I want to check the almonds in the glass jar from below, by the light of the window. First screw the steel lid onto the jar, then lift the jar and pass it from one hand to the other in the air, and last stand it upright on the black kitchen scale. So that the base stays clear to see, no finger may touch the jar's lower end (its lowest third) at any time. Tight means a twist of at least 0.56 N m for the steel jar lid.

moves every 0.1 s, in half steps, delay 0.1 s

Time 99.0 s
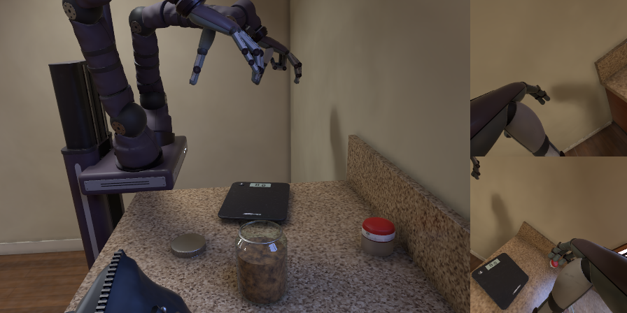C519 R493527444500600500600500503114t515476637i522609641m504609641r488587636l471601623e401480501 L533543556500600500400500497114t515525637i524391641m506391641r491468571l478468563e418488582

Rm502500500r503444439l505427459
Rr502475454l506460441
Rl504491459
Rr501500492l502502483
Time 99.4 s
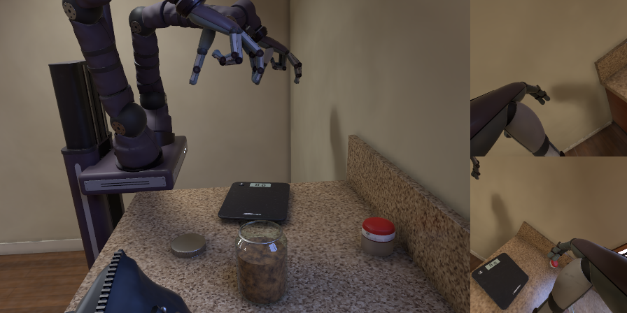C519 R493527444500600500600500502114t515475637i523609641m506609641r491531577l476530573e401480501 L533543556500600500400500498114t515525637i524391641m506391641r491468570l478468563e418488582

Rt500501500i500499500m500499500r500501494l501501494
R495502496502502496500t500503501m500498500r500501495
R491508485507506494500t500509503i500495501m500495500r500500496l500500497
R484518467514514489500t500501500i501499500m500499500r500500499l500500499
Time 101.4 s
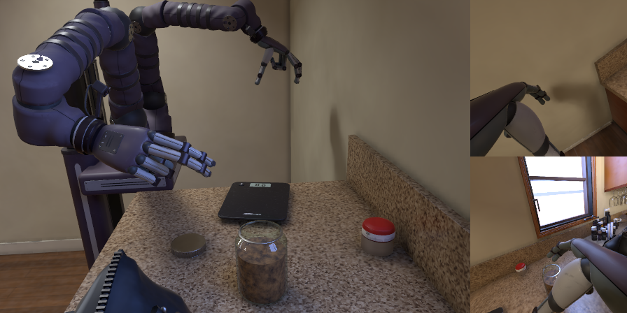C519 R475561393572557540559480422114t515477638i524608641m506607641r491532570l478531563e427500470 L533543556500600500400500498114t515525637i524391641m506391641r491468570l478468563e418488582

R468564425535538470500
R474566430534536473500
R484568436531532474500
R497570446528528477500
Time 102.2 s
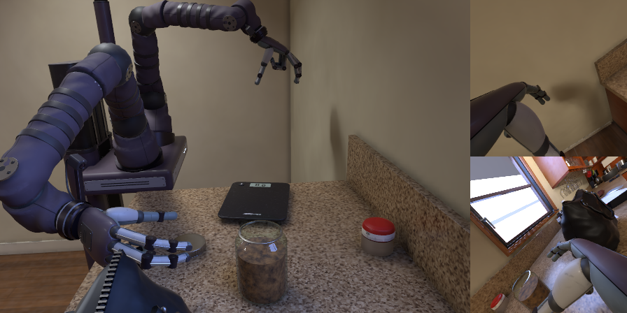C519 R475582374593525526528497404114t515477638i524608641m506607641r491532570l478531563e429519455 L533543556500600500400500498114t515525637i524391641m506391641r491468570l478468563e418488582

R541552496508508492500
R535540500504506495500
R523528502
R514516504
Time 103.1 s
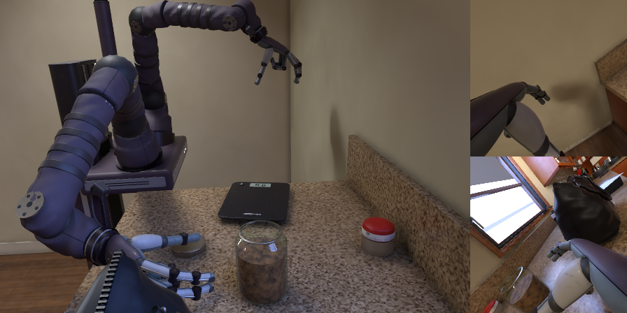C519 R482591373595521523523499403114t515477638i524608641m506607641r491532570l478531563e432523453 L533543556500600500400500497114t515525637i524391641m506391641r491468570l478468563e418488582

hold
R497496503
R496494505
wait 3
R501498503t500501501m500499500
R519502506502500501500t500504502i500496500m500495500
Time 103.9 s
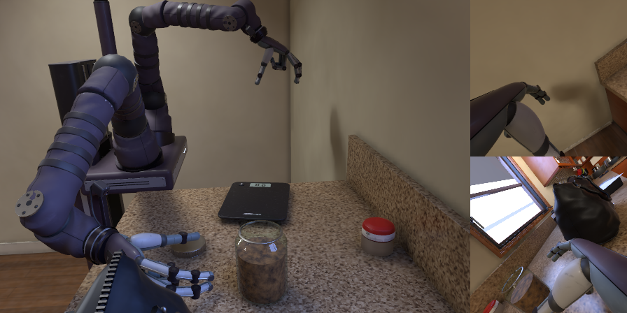C519 R482590373595521523523499403114t515477638i524608641m506607641r491532570l478531563e431523453 L533543556500600500400500498114t515525637i524391641m506391641r491468570l478468563e418488582

R541504511t500505502
R566508518i500496500
R581510520t500505501i500499500r500500499
R584512522t499500500i500501500r501500500
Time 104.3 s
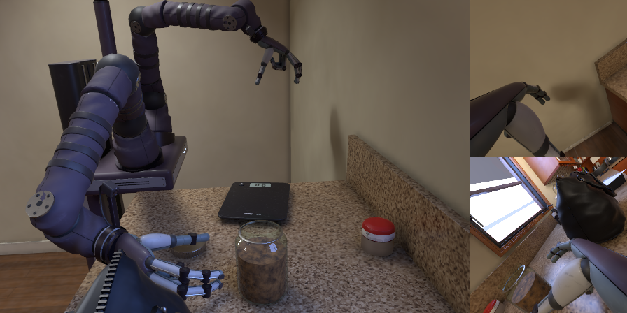C519 R489591375595521523523500403106t515482640i524603641m506603641r491532570l478531563e434523454 L533543556500600500400500497114t515525637i524391641m506391641r491468570l478468563e418488582

R581512520t500499500i500499500r501500500
R571510518t500498499r500500501
R556508516r499500500e528508506
R541504511
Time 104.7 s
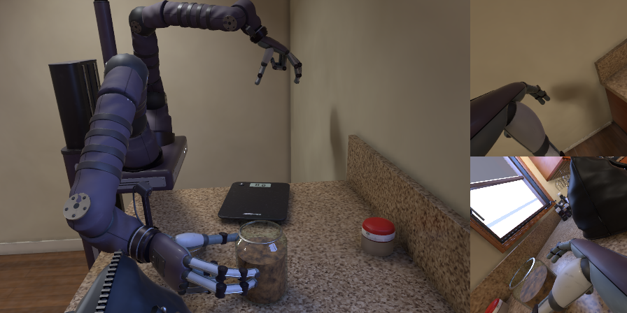C519 R500593377595521523523500403105t515482640i524603641m506603641r492532570l478531563e438523455 L533543556500600500400500498114t515525637i524391641m506391641r491468570l478468563e418488582

R526502509
R513498506
hold
hold
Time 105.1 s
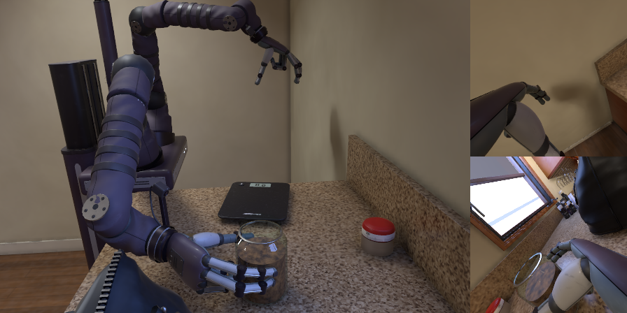C519 R506595379595521523523500403106t515482639i524602641m506603641r491532570l478531563e441524456 L533543556500600500400500497114t515525637i524391641m506391641r491468570l478468563e418488582

hold
hold
Rt500506501i500496500m500495500
hold
Rt500505500i500496500m500495500
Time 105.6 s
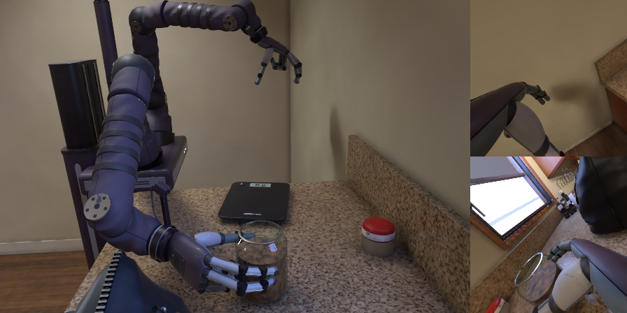C519 R506594379595521523523500403099t515486640i524600641m506599641r491532570l478531563e441523456 L533543556500600500400500497114t515525637i524391641m506391641r491468570l478468563e418488582

Rt500503500i500496500m500495500
Rt500503500i500496500m500495500
Rt500503500i500495500m500495500
Ri500495500m500495500
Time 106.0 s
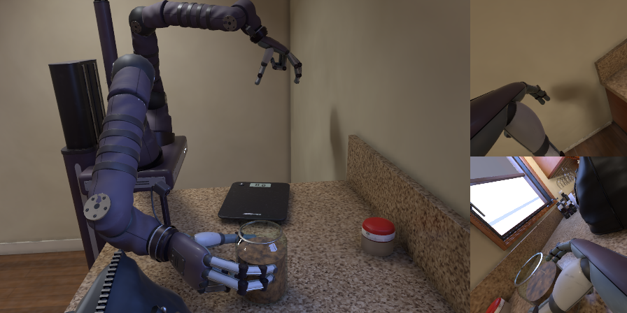C519 R506594379595521523523500403087t515491640i524594641m506592641r491532570l478531563e441523456 L533543556500600500400500497114t515525637i524391641m506391641r491468570l478468563e418488582

Rt500502500i500495500m500495500
Rt500503500i500495500m501500500
Rt500503500i500501500m500501500
Rt500506501i500497500m500496500
Rt500519501i499489499m500489498r500501497l500501497
Rt501531500i498482499m500482497r500500496
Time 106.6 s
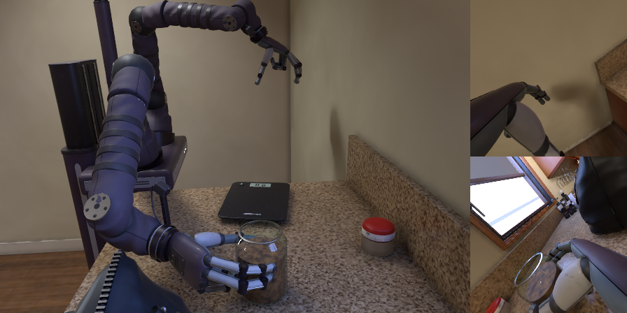C519 R506594379595521523523500403081t515495640i524591641m506590641r491532569l478532562e441523456 L533543556500600500400500497114t515525637i524391641m506391641r491468570l478468563e418488582

Rt501534499i498481498m500482496r500500496l500500497
R497494501t501535498i499480498m500481496r500501496l500501497
R497488501r500501496l500501497
R496478505r500501497l500501497
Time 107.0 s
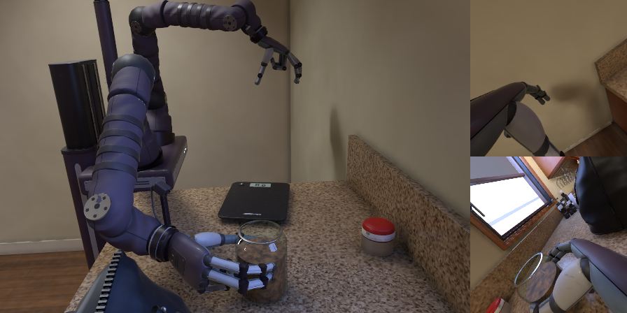C519 R506594379595521523523501403079t515495640i524589640m506589640r491533563l478533557e441523456 L533543556500600500400500497114t515525637i524391641m506391641r491468570l478468563e418488582

R494466508r500501497l500501497
R489454521501496498500
R479448539501492498500t506535499r500501497l500501497
R466452562501486498500
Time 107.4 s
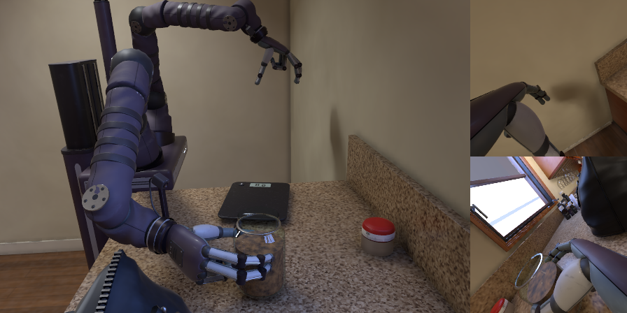C519 R505590380595521524524501403079t512495640i524589641m506589640r491534560l478534554e440520458 L533543556500600500400500498114t515525637i524391641m506391641r491468570l478468563e418488582

R456464585500480500500r500501498l499501498
R449478602500474500500
R443488610500472500500
R441494614501470498500
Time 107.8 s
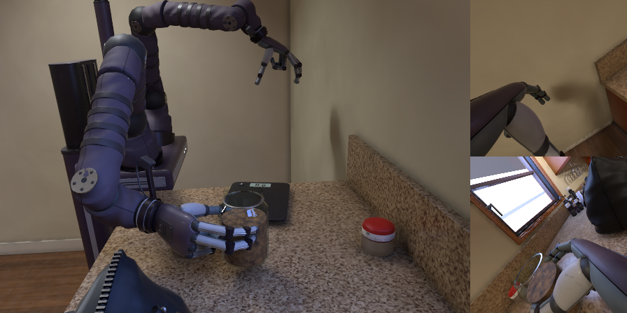C519 R497585396591521535536501407079t514495640i524589641m506589640r491535558l477535552e435511462 L533543556500600500400500497114t515525637i524391641m506391641r491468570l478468563e418488582

R441496614499470497500
R440496616499468497500
R440496616500468500500t506535498i498481498m499481497r500501499
R440496616500468500500
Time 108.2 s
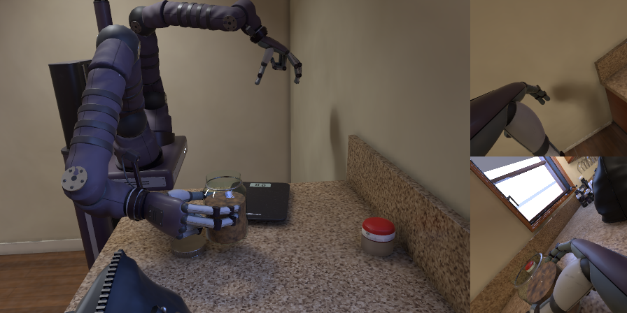C519 R489585412586521547548500412079t514495640i524589641m506589640r491536558l477535552e432507464 L533543556500600500400500497114t515525637i524391641m506391641r491468570l478468563e418488582

R440496616500468500500
R440498616500468500500
R440498616500468500500
R441502614501470498500
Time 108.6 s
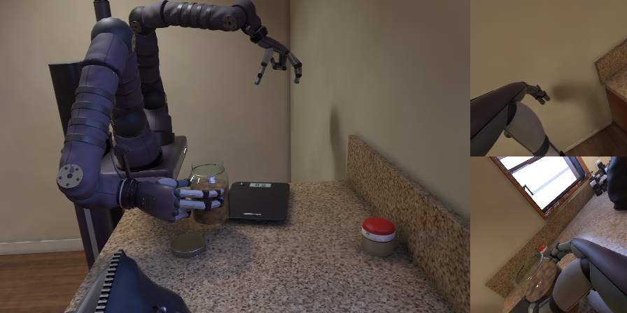C519 R478585434575521562564500423079t516495640i523589641m505589640r491536557l477535552e428502468 L533543556500600500400500497114t515525637i524391641m506391641r491468570l478468563e418488582

R444506608501472498500e499496506
R453516593501476498500t502535498e506506496
R465528570500482500500
R477534547500488500500
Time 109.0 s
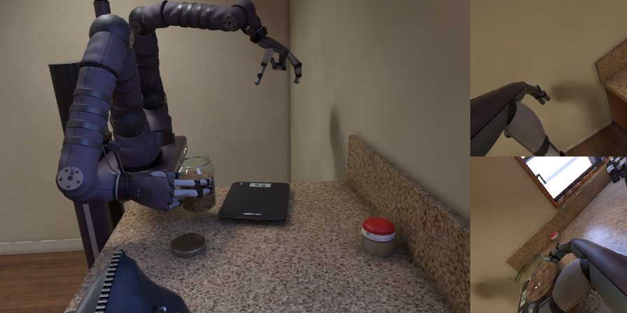C519 R470587449567521571573500432079t515495640i523589641m505589641r491536557l477535552e428502468 L533543556500600500400500498114t515525637i524391641m506391641r491468570l478468563e418488582

R485532528
R491526516
R494520508
R496514505500498500500
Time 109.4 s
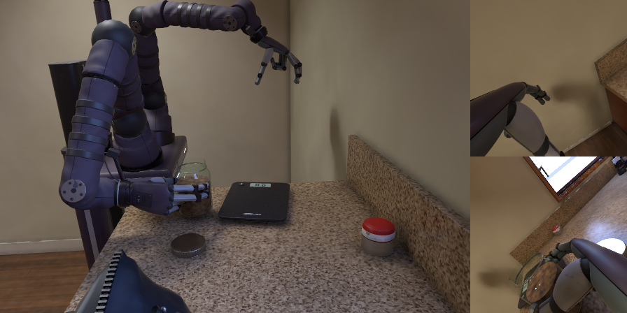C519 R468593453565521573575500434079t515495640i523589641m505589641r491536557l477535552e430505465 L533543556500600500400500498114t515525637i524391641m506391641r491468570l478468563e418488582

R498510504
R499506502
hold
hold
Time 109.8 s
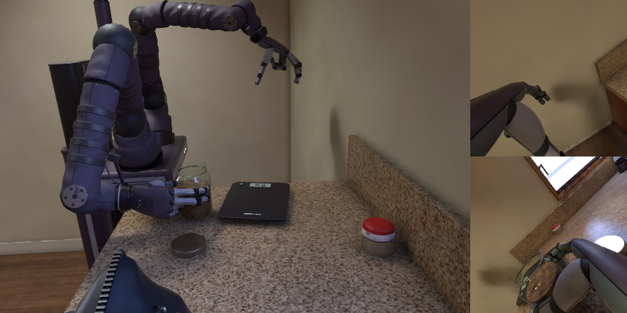C519 R468594453564521574575500434079t516495640i523589641m506589641r491536557l477535552e431507464 L533543556500600500400500498114t515525637i524391641m506391641r491468570l478468563e418488582

hold
R497500501t501518501i500490500m500491499 Lt500497501i500501500m500502500
Rt499500500i499500500m500499500 Lt500493503i500504501m500504501r500499498l500500498
Rt500498500i500502500m500502500 Lt500498501i500501500m500501500r501500500l500500499
R497500501t500497500i500504500m500504500 Lt500502500r500500501l500500501
Rt500491500i500510500m500511500r500498503l500499503 Ll500500501
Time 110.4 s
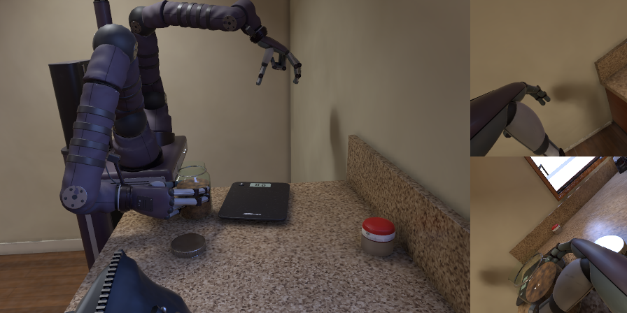C519 R468594453564521574575500434084t516492640i523591641m506591641r491536557l477535552e431507464 L533543556500600500400500497112t515520639i524393641m506393641r492468569l478468562e418488582

R496498498t499487499i500512500m500513500r500498506l501498505
R489494491t500491499r500499508l501498505
R477492479497500501500t500498500m500503500r500499507l500499506
R461484459494498504500r500498506l500499505
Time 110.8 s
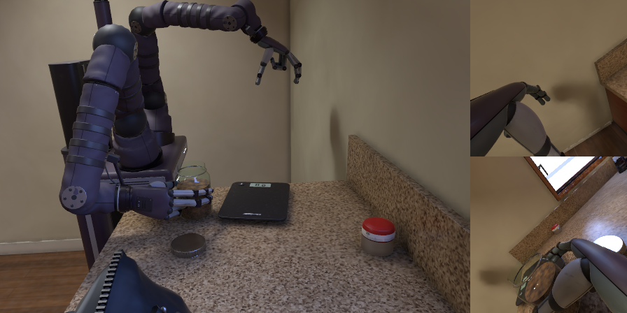C519 R468594452564521574575500434109t515480639i523603641m506604641r491534565l478533557e430507464 L533543556500600500400500498114t515523638i524392641m506392641r491468570l478468563e418488582

R446476444490496507500l500499504
R442464437485490509500r500499502
R446452439477486512500
R458438451469478517500r500500501
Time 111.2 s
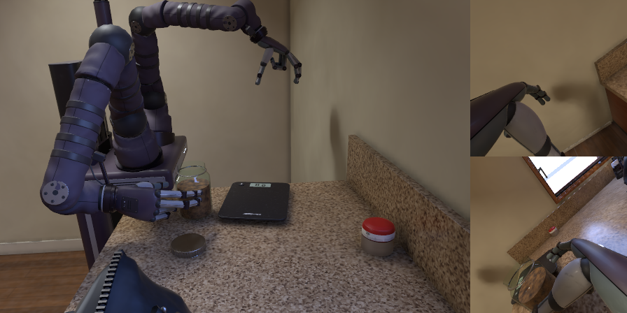C519 R461592444562526574577500436108t515481639i523604641m506604641r491532569l478532562e428507463 L533543556500600500400500498114t515523638i524392641m506392641r491468570l478468563e418488582

R474426465460470522500 L497500501
R487418479455462524500 L493504495495502502500
R499414488450458524500 L490510483489506506500
R507416494446452522500 L483518464478514510500
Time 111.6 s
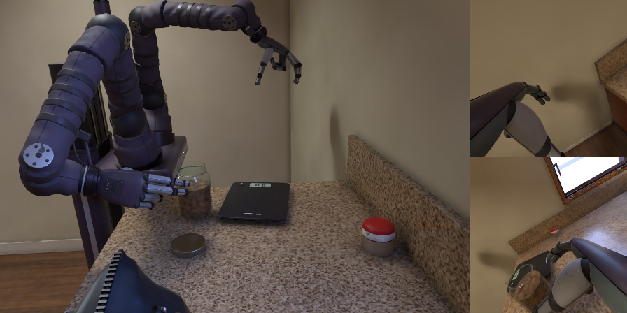C519 R455583437547546575586497448108t515481639i523604641m506604641r491532570l478532562e425500470 L533543555500600500400500498114t515523638i524392641m506392641r491468570l478468563e418488582

R511422494446450518500 L477526448468518512500
R517434492449444512500 L471534433460524517500
R518446488451442507500 L466538424456526520500
R522458485454438501500 L465540417454526521500
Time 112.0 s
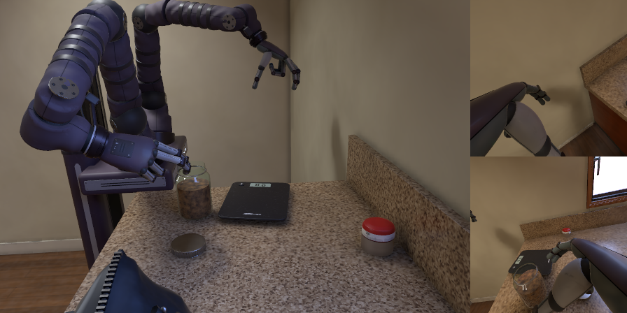C519 R455571435518573566598495479108t515481639i523604641m506604641r491532570l478532562e422490481 L529548546491598483401492509114t515523638i524392641m506392641r491468570l478468563e423484590

R522466484455436498500 L465542417452526520500
R523472482459432495500 L465542417452526520500
R524476480459432493500 L465542417451528522500
R524480480462430492500 L465542415451528522500
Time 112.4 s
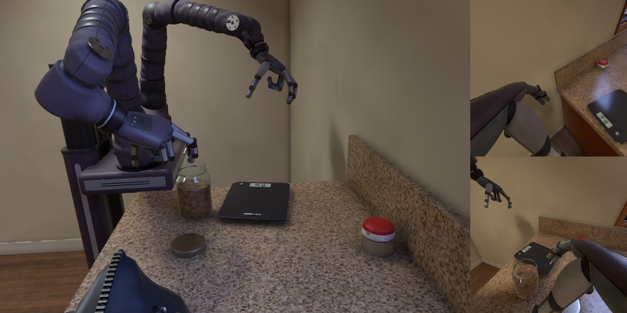C519 R458566431498588548599493516108t515481639i523604641m506604641r491532570l478532562e425491481 L523555531476589462405485526114t515523638i524392641m506392641r491468570l478468563e432483598

R522482479463430490500 L463544414451528522500
R522486479465430489500 L463544414449526521500e589532522
R523492477469430486500 L464544412449526521500
R522498475472428485500 L464546412452526520500
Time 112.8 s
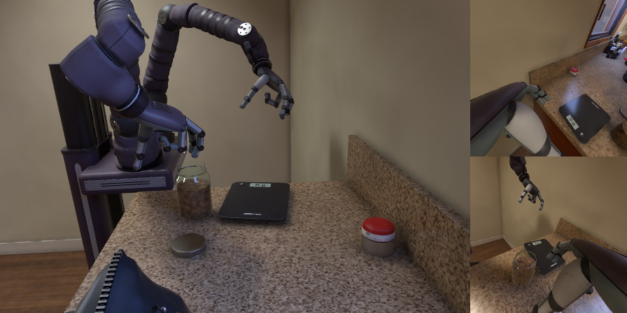C519 R461564426489596526584495553108t515481639i523604641m506604641r491532570l478532562e429493480 L516562516458573445412484545114t515523638i524392641m506392641r491468570l478468563e445488602

R523504473477428483500 L464548412452526520500
R523512468481426483500 L464548412454526521500
R521518468486428483500 L462550413454526521500
R519530467489432484500 L460552412456524520500
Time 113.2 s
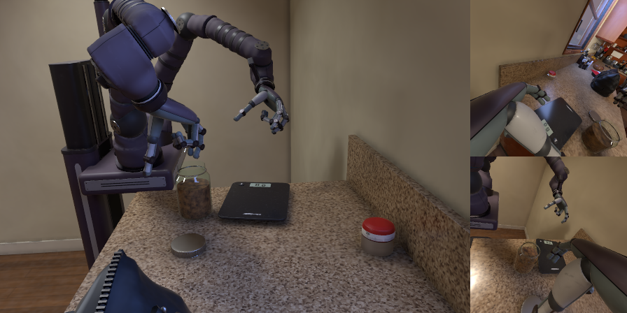C519 R465565421490599511560498580108t515481639i523604641m506604641r491532570l478532562e434496477 L511568502444555438421487559114t515523638i524392641m506392641r491468570l478468563e457495602

R517540470491436485500 L455556414460520517500
R515556476492446488500 L451560417465518515500
R510572482494458489500 L448564420470514513500
R507586488495472491500e532534481 L445564426475512511500e543588451
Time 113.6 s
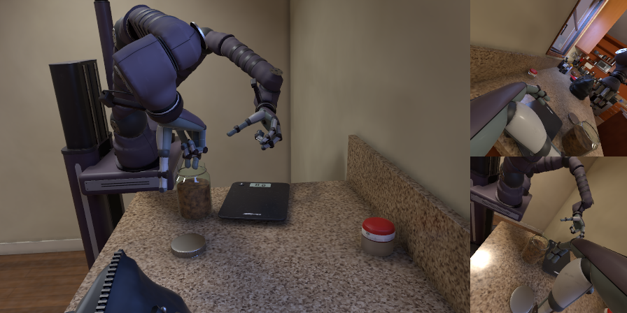C519 R469573415497600502524499597108t515481639i523604641m506604641r491532570l478532562e441504472 L503577486431533436431495572114t515523638i524392641m506392641r491468570l478468563e474513597

R505594493498482495500 L444562434481508509500
R501588498 L447554446486506507500
R499576502498494499500 L456546457491504505500
R497556501 L467534470495502502500
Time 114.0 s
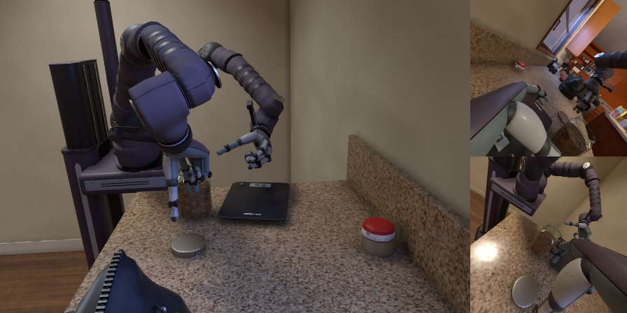C519 R470588414500600501514499599108t515481639i523604641m506604641r491532570l478532562e445509469 L494586476426523437435499576114t515523638i524392641m506392641r491468570l478468563e478524591

R497536501 L478522481497502501500
R497520501 L487512490
L493504497
hold
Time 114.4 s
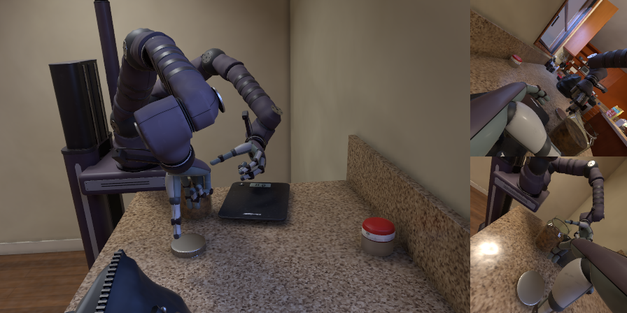C519 R470594413500600500513500599108t515481639i523604641m506604641r491532570l478532562e446510468 L491590472425521437436500577114t515523638i524392641m506392641r491468570l478468563e479527589

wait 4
L497496503
hold
hold
L497496503
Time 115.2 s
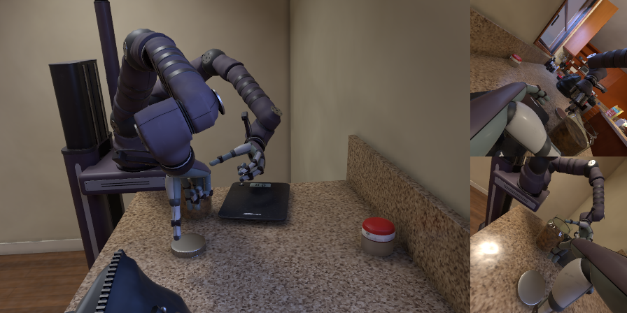C519 R470594413500600500513500599108t515481639i523604641m506604641r491532570l478532562e446510468 L490590472425521437436500577114t515523638i524392641m506392641r491468570l478468563e479527589

hold
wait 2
R498510504t500504500i501495500m500496500 L481502487498500499500t500495502i500505500m500505500
R498522504t500505500 L464504473
R497538503t500505500i500495500m500495500 L441508455i500501500m501500500
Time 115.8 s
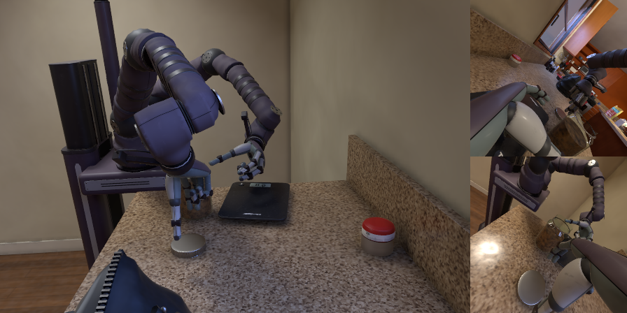C519 R470594413500600500513500599105t515482640i523602641m506602641r491532570l478532562e446510468 L490590472425521437436500577113t515522638i524394641m506394640r491468570l478468563e478526589

R497546503t500503500i500496500m500495500 L432510446t500494502i500501500m500501500r500500499l500500499
R497550503t500507501m500497499r500500499 L429510443t499500500r501500500l500500501
R497548503t500501500i499500500m501500500r501500500 L430512445t500501500l500500501
R497540503i500499500m501500500 L439510454i500501500m500501500
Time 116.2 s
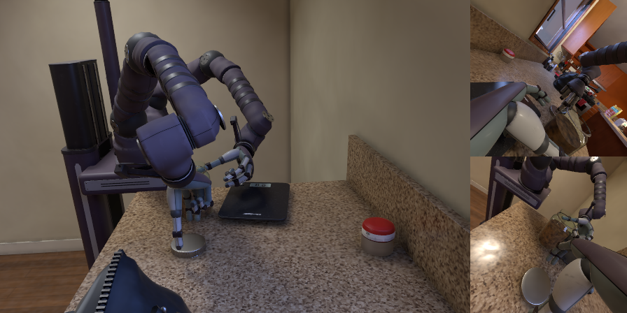C519 R470602413500600500513500599090t515491640i524596641m506596640r491532570l478532562e447513467 L479592463425521437436500577105t515517640i524397641m506397640r492468570l478468563e476529583

R497532503r500500501 L451506463r499500500
R498522504500498500500i500499500m500499500 L464504473l500500499
R498514504 L475502482
L486500492
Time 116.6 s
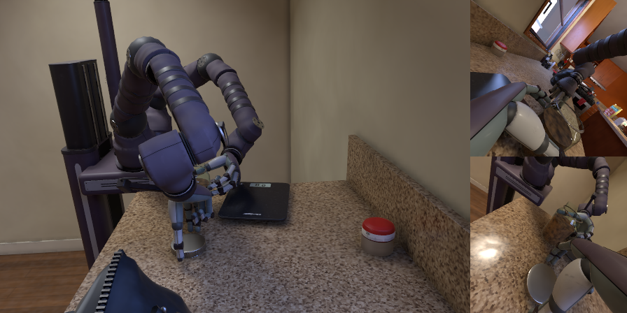C519 R470608414500600500513500599092t515489640i524595641m507596641r491532570l478532562e448515466 L472593456425521437436500577105t515518640i524398641m506397640r491468570l478468563e475530580

hold
L496498500
hold
hold
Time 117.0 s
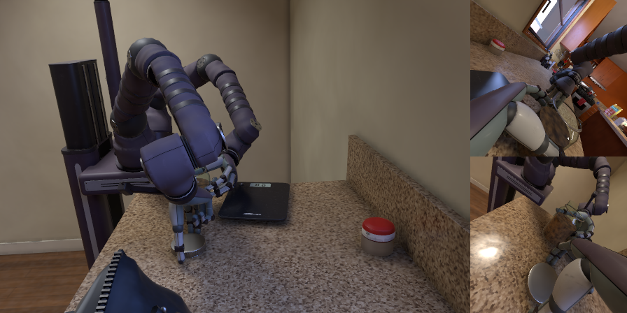C519 R470609414500600500512500599092t515488640i523595641m507596641r491532571l478532562e448515466 L471593455425521437436500577105t515518640i524398641m506397640r491468570l478468562e475531579

Rt500505500i500495500m500495500 Lt500496500i500505500m500505500
hold
Rt500504500i500495500m500495500 Lt500497500i500505500m500505500
Rt500504500i500495500m500495500 Lt500497500i500505500m500505500
Rt500504500i500495500m500495500 Lt500497500i500505500m500505500
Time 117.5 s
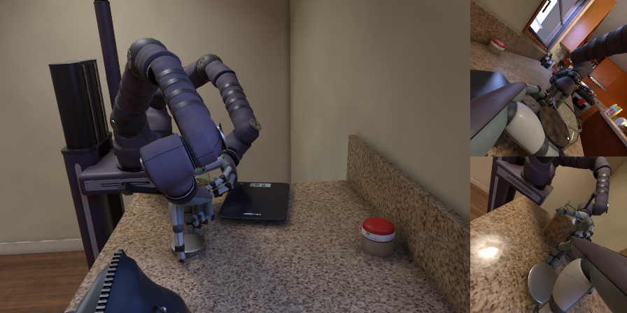C519 R470609414500600500512500599082t515493640i523590641m507591641r491532571l478532562e448515466 L471593455425521437436500577096t515514640i524403641m506403640r491468570l478468562e475531579

Rt500504500i500495500m500495500 Lt500497500i500505500m500505500
Rt500505500i500495500m500495500 Lt500497500i500505500m500505500
Ri500495500m500495500 Li500505500m500505500
Rt499500500i501500500m500499500 Lt500497500i500499500m500505500
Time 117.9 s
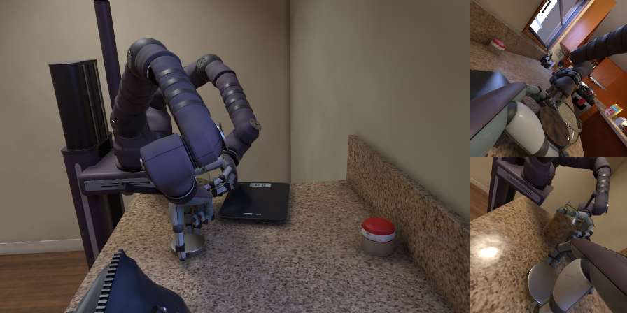C519 R470609414500600500512500599071t515498640i523584641m507584641r491532571l478532562e448515466 L471593455425521437436500577084t515509640i524410641m506410641r491468570l478468562e475531579

Rt500513500i500495499m500495498r500500498l500500499 Lt500497500i500499500m500499500
Rt501527499i499488498m499488497r500500496l500500497 Lt500497500
Rt502536497i498482497m499483496 Lt500490501i500507500m500507499r500500499l500500499
Rr500500496l500501497 Lt500477501i499514499m500515497r500500496l500500497
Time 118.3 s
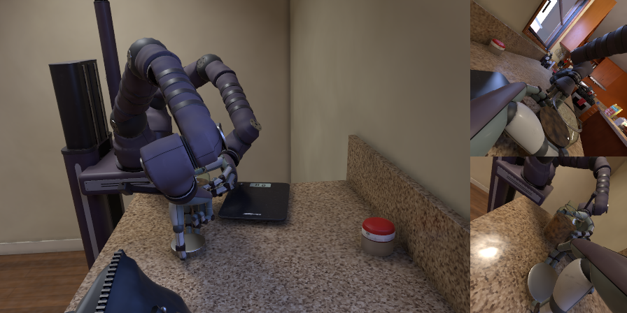C519 R470609414500600500512500599068t515500640i524583640m506583640r491532567l478532560e448515466 L471593455425521437436500577083t515507640i524409641m506409641r491468570l478468562e475531579

Rt502536496i498480497m500482496r500501496l500501497 Lt501466499i499519498m500520496
R498490504l500501497 Lr500500496l500499497
R498478504498498499500r500501497l500501497 Lt501465498i499519498m500520496r500499496l500499497
R498454505498494499500i498481497r500501497l500501497 Ll500499497
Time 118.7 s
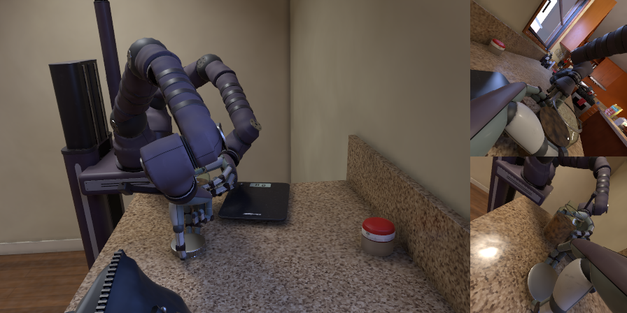C519 R470608414500600500512500599067t515500640i524582641m506582640r491533563l478533556e448515466 L471593455425521437436500577078t515505640i524411640m506412640r491468565l478468558e475531579

R498426510500488500500 Lr500499497l500499497
R497402516500480500500r500501497l500501498 Li498519498r500499497l500499497
R498388523500472500500
R497386531500464500500 Lr500499497l500499498
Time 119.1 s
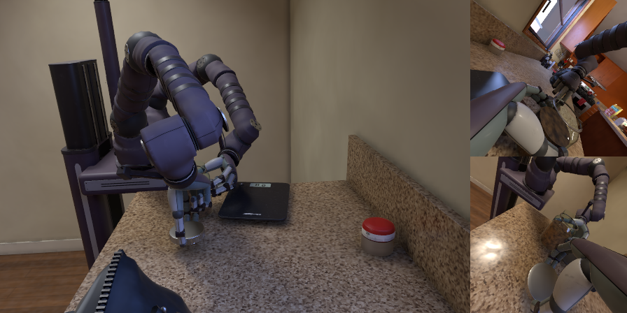C519 R470597415500600500505500600067t515501640i523582641m506582640r491535559l477534553e446508470 L471593455425521437436500577078t515505640i524411640m506412640r491466561l478466554e475531579

R496390544500456500500r500502499l499501499e487450545
R496400559500448500500
R496414575500442500500 Lr500498499l499499499
R496430590500438500500
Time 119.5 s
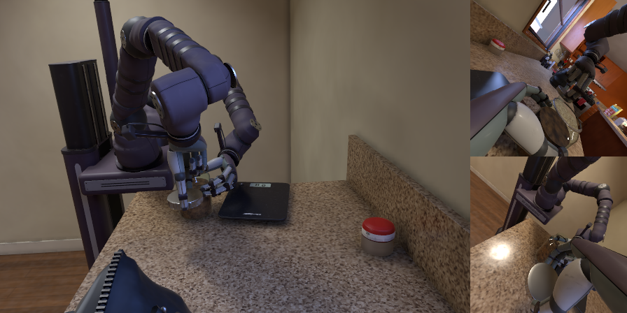C519 R470582421500600499484501599067t515501640i523582641m506582640r491537558l477535552e443502475 L471593455425521437436500577078t515505640i524411640m506412640r491465558l478466553e475531579

R496446603500434500500
R495460611499434502500
R497474612499438502500
R496484603499444502500
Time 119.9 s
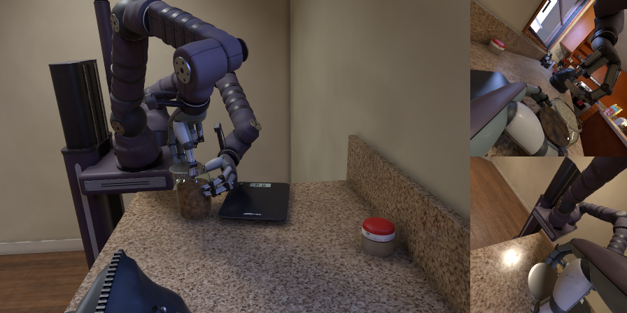C519 R469571438501600499447501585067t515501640i523582641m506582640r491537558l477536552e432489488 L471593455425521437436500577078t515505640i524411640m506412640r491463557l477465552e475531579

R496492588502454501500
R496496568502466501500
R496498549502476501500
R497498531
